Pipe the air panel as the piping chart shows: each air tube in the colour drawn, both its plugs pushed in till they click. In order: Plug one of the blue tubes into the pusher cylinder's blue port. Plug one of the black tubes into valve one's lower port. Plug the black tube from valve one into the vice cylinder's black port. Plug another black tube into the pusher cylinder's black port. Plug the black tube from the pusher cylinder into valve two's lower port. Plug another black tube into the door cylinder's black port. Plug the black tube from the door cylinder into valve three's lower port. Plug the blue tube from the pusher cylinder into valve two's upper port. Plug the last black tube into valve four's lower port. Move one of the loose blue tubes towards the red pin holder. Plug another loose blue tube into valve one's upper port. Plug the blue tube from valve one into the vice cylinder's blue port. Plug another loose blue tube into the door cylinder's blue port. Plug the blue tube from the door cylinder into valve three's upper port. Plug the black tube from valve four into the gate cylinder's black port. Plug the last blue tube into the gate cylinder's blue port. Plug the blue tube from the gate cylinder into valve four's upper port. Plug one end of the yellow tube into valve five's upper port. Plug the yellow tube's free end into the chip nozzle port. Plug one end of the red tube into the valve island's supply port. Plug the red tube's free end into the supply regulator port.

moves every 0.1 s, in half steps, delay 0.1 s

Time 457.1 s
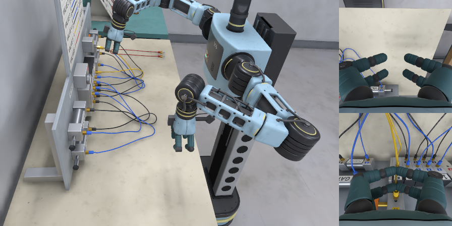C540 R448660535472596496512500401000t519496609i519506608m481505609r481496608e507611600 L525661402500600500512500401028t519522609i519478609m481478609r481522609e596621377

R490494500
R490492500
R488490502
R486490501
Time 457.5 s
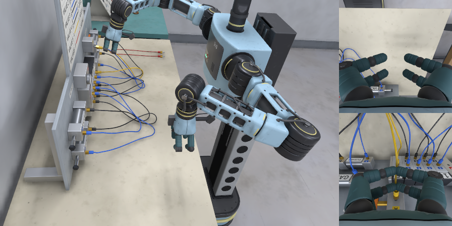C540 R446659535472596496513500401000t519496609i519506608m481505609r481496608e506611599 L525661402500600500512500401028t519522609i519478609m481478609r481522609e596621377

hold
hold
hold
hold
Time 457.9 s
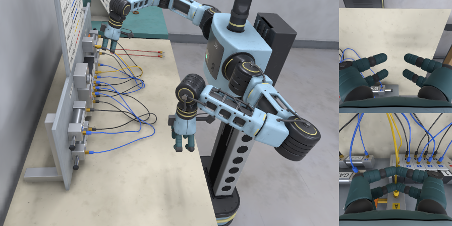C540 R445658535471596496513500401000t519496609i519506608m481505609r481496608e505611598 L525661402500600500512500401028t519522609i519478609m481478609r481522609e596620377

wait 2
R490498500498500501500
R482498499
R476498499
R476500499e492494486
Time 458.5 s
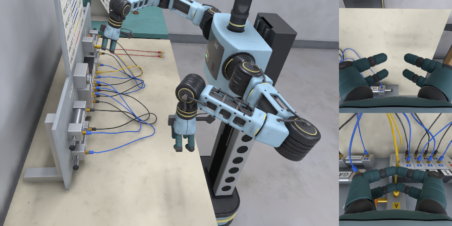C540 R444658535471595496513500401000t519496609i519506608m481505609r481496608e505611598 L526661402500600500512500401028t519522609i519478609m481478609r481522609e596620377

R476500499500502500500
R479500499
R482500499
hold
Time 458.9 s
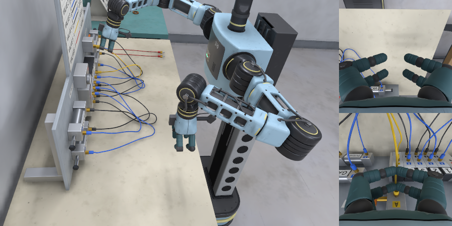C540 R442658534470595496512500401000t519496609i519506608m481505609r481496608e505610597 L526661402500600500512500401028t519522609i519478609m481478609r481522609e596620377

R490502500
R500500503
R508500504
R512500503
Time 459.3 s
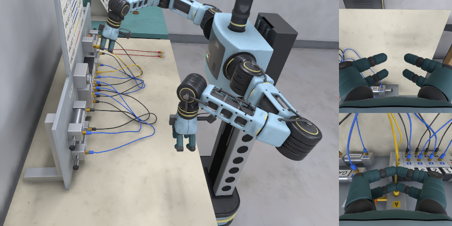C540 R443658534470595496512500401000t519496609i519506608m481505609r481496608e505610598 L526661402500600500512500401028t519522609i519478609m481478609r481522609e596620377

R512500503
hold
hold
hold
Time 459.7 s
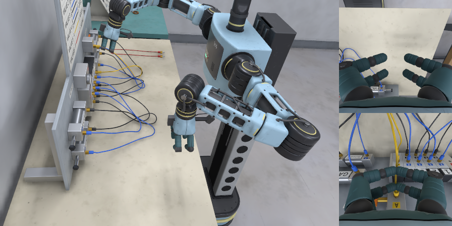C540 R444658535470595496512500401000t519496609i519506608m481505609r481496608e506610599 L525661402500600500512500401028t519522609i519478609m481478609r481522609e596620377

hold
Rt500512488i500482482m500483482r500517483
R504498502503500500500t500500495i500495493m500496493r500504493
R507490502t500487500i500512501m500514501r500486501
R512478503t500479501i500520502m500520502r500479502
R531462506500500497500t500481503m500522503r500477503
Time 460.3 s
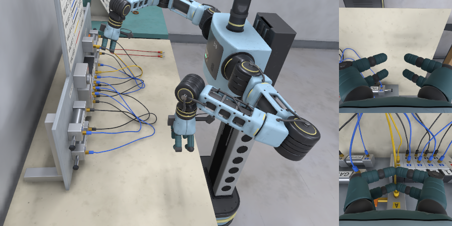C540 R444657535471596497512501401005t519489608i519511607m481511608r481490608e506610598 L525661402500600500512500401028t519522609i519478609m481478609r481522609e596620377

R551450513501500492500m500512502r500485502
R583452523501500482500r500495501
R612462534502500473500t500499500e534484537
R629472543502504468500e543488545
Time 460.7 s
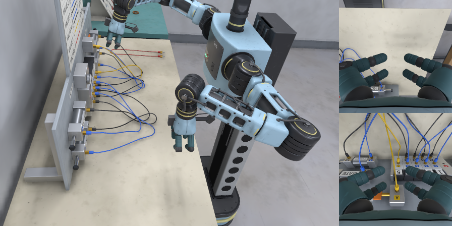C540 R454650537476597498512500401035t519474610i519526610m481526611r481474611e510607603 L525661402500600500512500401028t519522609i519478609m481478609r481522609e596620377

R634480552504512466500
R622490566502530468500
R603502581500552474500
R575512591498574481500
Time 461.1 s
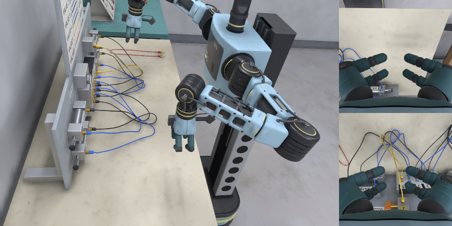C540 R476647546493600500502500400035t519474610i519526610m481526611r481474611e520608613 L525661402500600500512500401028t519522609i519478609m481478609r481522609e596621377

R552520597498588488500
R533524599499594493500
R525526598501598494500
R520526599500600497500
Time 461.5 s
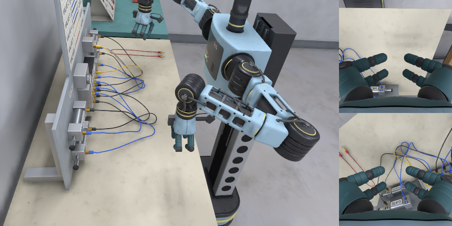C540 R485650563499600500453499412035t519474610i519526610m481526611r481474611e533614622 L525661402500600500512500401028t519522609i519478609m481478609r481522609e596621377

R519526597502600499500
R519526597502600499500
R518526596502598499500
R518526596503598500500
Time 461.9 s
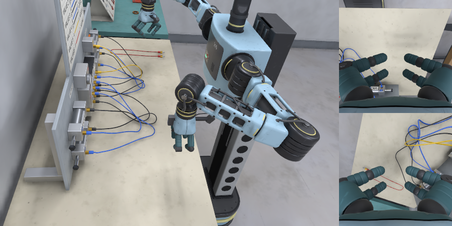C540 R488655580500600500411500454035t519474610i519526610m481526611r481474611e547619627 L525661402500600500512500401028t519522609i519478609m481478609r481522609e596621377

R518526596503598500500
R518524596503598500500
R518524596501598502500
R518524596501598502500e556522499
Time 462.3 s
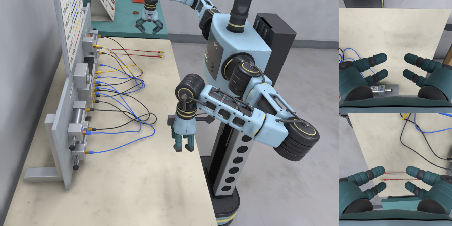C540 R491659596501600500401501512035t519474610i519526610m481526611r481474611e559622629 L525661402500600500512500401028t519522609i519478609m481478609r481522609e596621377

R518526596501598502500e553524499
R518526596503598500500e544520498
R518526596503596500500e540516496
R518526596502596499500
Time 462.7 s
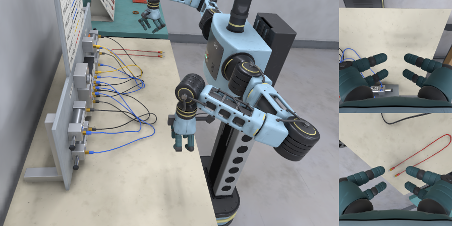C540 R493664613500600500424500565035t519474610i519526610m481526611r481474611e567626629 L525661402500600500512500401028t519522609i519478609m481478609r481522609e596621377

R517528594501596502500
R518540593503596500500
R516556587503590500500
R514582571503574500500e516506497
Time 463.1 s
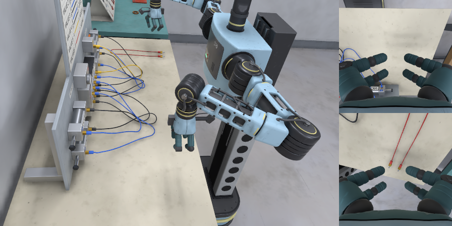C540 R496670629501600500473501596035t519474610i519526610m481526611r481474611e572627628 L525661402500600500512500401028t519522609i519478609m481478609r481522609e596620377

R511606552501554502500e513510497
R507614531501530502500e506512498
R503606513
R501582502
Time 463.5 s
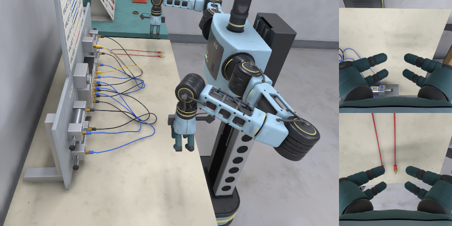C540 R498688638501600499504501600035t519474610i519526610m481526611r481474611e572628628 L525661402500600500512500401028t519522609i519478609m481478609r481522609e596620377

R502556499
R502530499
R502512499501500502500
hold
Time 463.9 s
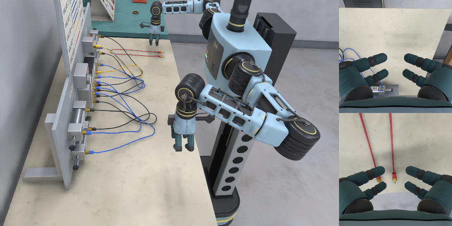C540 R498697639501600500504500600035t519474610i519526610m481526611r481474611e572628628 L525661402500600500512500401028t519522609i519478609m481478609r481522609e596620377

hold
hold
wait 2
R499498496
hold
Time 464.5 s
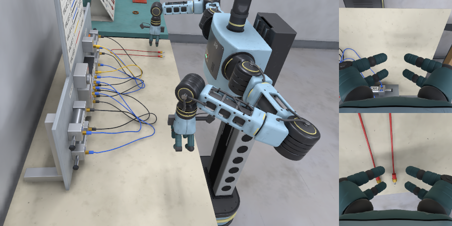C540 R498697638501600500504500600035t519474610i519526610m481526611r481474611e572628628 L525661402500600500512500401028t519522609i519478609m481478609r481522609e596620377

hold
hold
hold
R503522497500496500500t500504498i500496499m500497498r500503498
R503544497498492501500t500504498
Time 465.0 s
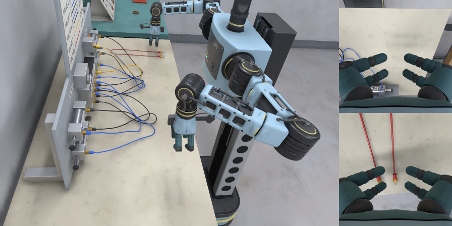C540 R497698638501600500504500600034t519475610i519525610m481526610r481474610e571628628 L525661402500600500512500401028t519522609i519478609m481478609r481522609e596620377

R503564495500492503500t500504500m500496499r500504499
R502564496500492503500t500505501i500495500m500495500r500505500
R502552496t500505500i500495500m500495500r500505500
R502534499t500505500i500495500m500495500r500505500
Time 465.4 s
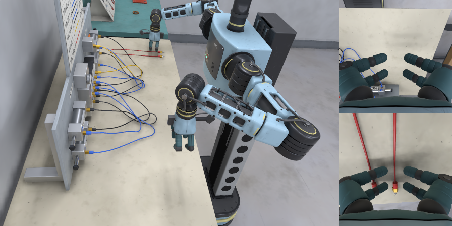C540 R498709637500600500499500600022t519481610i519520609m481521609r481479609e569627628 L525661402500600500512500401028t519522609i519478609m481478609r481522609e596620377

Rt500505500i500495500m500495500r500505500
R502506499t500505500i500495500m500495500r500505500
R502500499t500505500i500495500m500495500r500505500
Rt500505500i500495500m500495500r500505500
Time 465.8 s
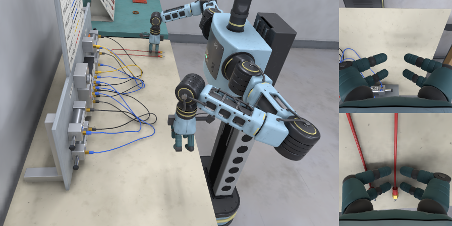C540 R498711637500600500498500600010t519487609i519514609m481515609r481485609e568627628 L525661402500600500512500401028t519522609i519478609m481478609r481522609e596620377

Rt500505500i500495500m500495500r500505500
Rt500505500i500495500m500495500r500505500
Rt500505500i500495500m500495500r500505500
Rt500505500i500495500m500495500r500505500
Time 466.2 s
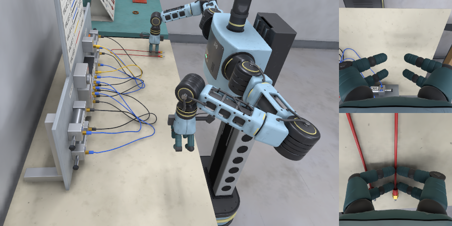C540 R498711637500600500498500600000t519493609i519508609m481509609r481491609e568627628 L525661402500600500512500401028t519522609i519478609m481478609r481522609e596620377

Rt500505500i500495500m500495500r500505500
Rt500506500i500494500m500495500r500505500
R503492500t500501499i500499499m500494499r500506499
R503478500t500505496i500493495m500493495r500507495e512506498
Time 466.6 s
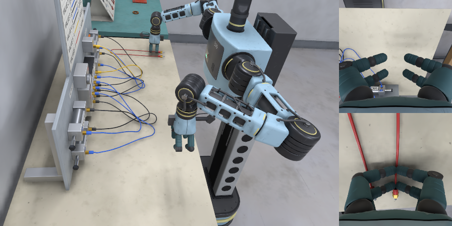C540 R498710637499600500498500600000t519495612i519508612m481507611r481493611e568627628 L525661402500600500512500401028t519522609i519478609m481478609r481522609e596620377

R500450500t500511490i500483486m500484486r500515486e516508497
R500420500t500516484i500478477m500478476r500521476e523506497
R500388497t500516483i500477474m500478475r500522475e523500497
R501368492500496500500i500477475m500480477r500521477e520502497
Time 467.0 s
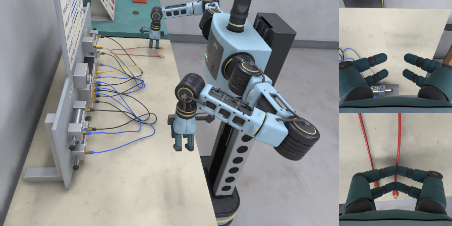C540 R498699637499600500498500600000t519496610i519507610m481505609r481495609e572628628 L525661402500600500512500401028t519522609i519478609m481478609r481522609e596621377

R502366468500482497500
R500380439500464497500
R499416406501444494500
R497452384501430494500t500516484
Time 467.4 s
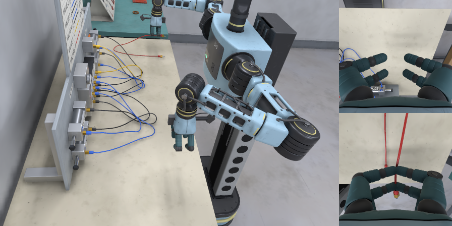C540 R497678629499600501481499598000t519496610i519507610m481505609r481495609e574627627 L525661402500600500512500401028t519522609i519478609m481478609r481522609e596621377

R496478370501420494500e471492505
R495490366501418494500e458494505
R495494366499416496500e451494506
R496496364500418497500
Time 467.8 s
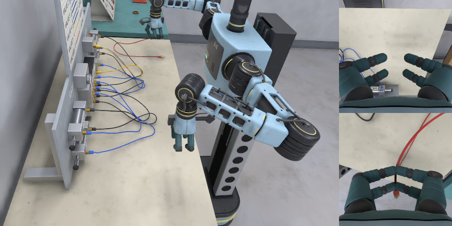C540 R496675606502600503438499579000t519496610i519507610m481505609r481495609e568626628 L525661402500600500512500401028t519522609i519478609m481478609r481522609e596620377

R496498364500418497500
R498498363500418497500
R498498363500416497500
R498496363500416497500
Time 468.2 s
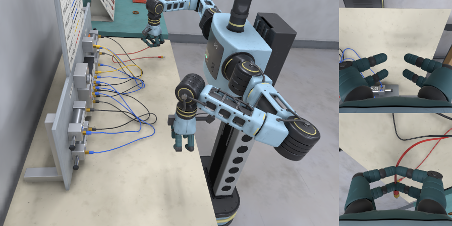C540 R496675586501600505411499546000t519496610i519507610m481505609r481495609e559624629 L525661402500600500512500401028t519522609i519478609m481478609r481522609e596620377

R498496366500416497500
R499496365502418499500
R499498365500418500500i500478476
R498498363500418500500e375468436
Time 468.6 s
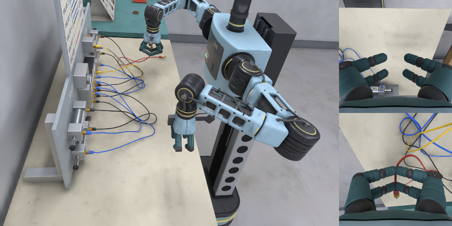C540 R495674560499600508400500492000t519496610i519507609m481505609r481495609e533618622 L525661402500600500512500401028t519522609i519478609m481478609r481522609e596620377

R498496363500416500500e378466421
R499496365500416500500e385466408
R498496366501418502500
R498496366501418502500
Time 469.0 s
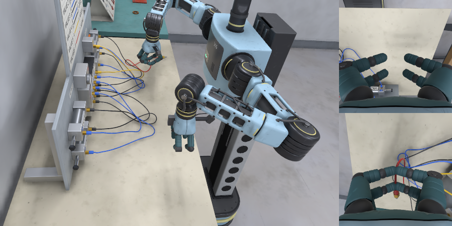C540 R494674537495600508416500446000t519496610i519506609m481505609r481495609e512612607 L525661402500600500512500401028t519522609i519478609m481478609r481522609e596621377

R499496365500418503500i500478477
R499498365498416501500
R500498366498416501500e443492381
R499498368498416501500e455492380
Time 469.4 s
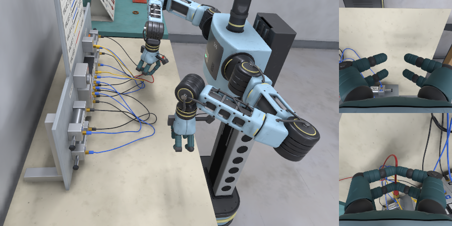C540 R493673514491599506451501413000t519496610i519506609m481505609r481495609e499610587 L525661402500600500512500401028t519522609i519478609m481478609r481522609e596621377

R493498367500418503500r500520478
R483502370498420504500
R455514383497430503500
R422526403497444503500
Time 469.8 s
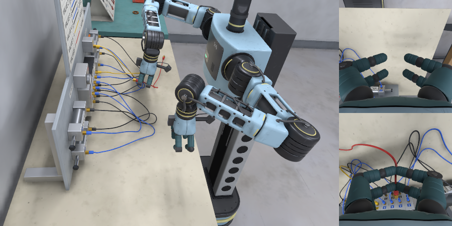C540 R490674491489599502496502400000t519496610i519506609m481505609r481495609e494611567 L525661402500600500512500401028t519522609i519478609m481478609r481522609e596621377

R392540433497464503500
R375550459e497534448
R381554480e499532457
R396552489
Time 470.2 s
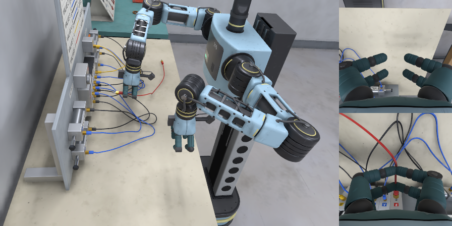C540 R470681482489599500511501401000t519496610i519506609m481505609r481495609e493616556 L525661402500600500512500401028t519522609i519478609m481478609r481522609e596621377

R425544493
R452534498
R476520499
hold
